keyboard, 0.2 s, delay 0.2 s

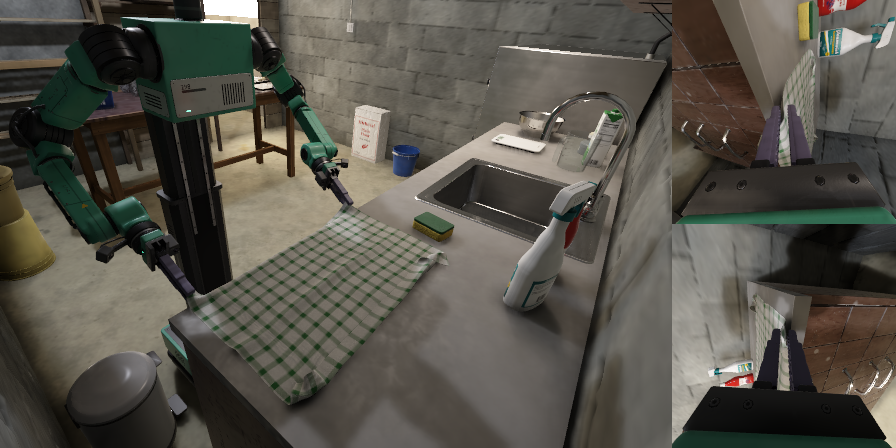R -268 482 492, 71 38 -59, -29 92 25, 10. L 63 479 884, 52 38 -76, 21 -93 -31, 10. Camera 1411, 3 53 85, 100 -5 0

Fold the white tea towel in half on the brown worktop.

R> a1 f2 w1 x10 L> a1 f2 w1 x10
